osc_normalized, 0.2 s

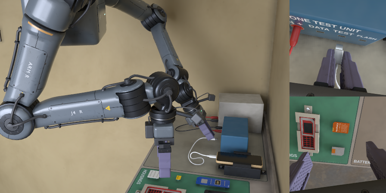R 247 -204 184, 1 1 -100, -2 -100 -1, 94. L 470 220 55, 53 -16 -83, -29 -96 0, 15. Base. Camera 188 -970 623, 2 95 -31, 100 -3 -3

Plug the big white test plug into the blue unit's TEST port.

[0.000, 0.000, 0.000, 0.000, 0.000, 0.000, -1.00, 0.006, -0.002, 0.001, 0.000, 0.000, 0.000, 1.00, 0.000, 0.000, 0.000]
